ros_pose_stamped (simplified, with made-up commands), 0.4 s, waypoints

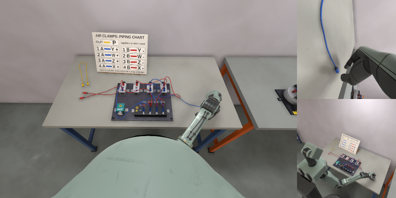R 581 -465 47, 3 -72 -69, 100 1 2, 10, tips 19 35 149, 21 77 150, 8 52 89, -13 49 80. Base. Head 0 56. Camera 101 1 811, 56 0 -83, 0 -100 0
pose: {position: {x: 0.5807, y: -0.4648, z: 0.0467}, orientation: {x: 0.649, y: 0.651, z: -0.268, w: 0.287}}
gripper: {position: 0.0100}
thumb: {thumb_x: 0.0194, thumb_y: 0.0354, thumb_z: 0.1489}
index: {index_x: 0.0209, index_y: 0.0768, index_z: 0.1501}
middle: {middle_x: 0.0084, middle_y: 0.0522, middle_z: 0.0890}
ring: {ring_x: -0.0134, ring_y: 0.0488, ring_z: 0.0800}
base: {forward: 0.0000, left: 0.0000, turn_left: 0.000}
head: {pan: 0.001, tilt: 0.977}

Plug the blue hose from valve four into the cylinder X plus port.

pose: {position: {x: 0.5794, y: -0.4575, z: 0.0099}, orientation: {x: 0.610, y: 0.615, z: -0.341, w: 0.365}}
gripper: {position: 0.0102}
thumb: {thumb_x: 0.0194, thumb_y: 0.0355, thumb_z: 0.1489}
index: {index_x: 0.0208, index_y: 0.0766, index_z: 0.1501}
middle: {middle_x: 0.0083, middle_y: 0.0525, middle_z: 0.0887}
ring: {ring_x: -0.0134, ring_y: 0.0488, ring_z: 0.0801}
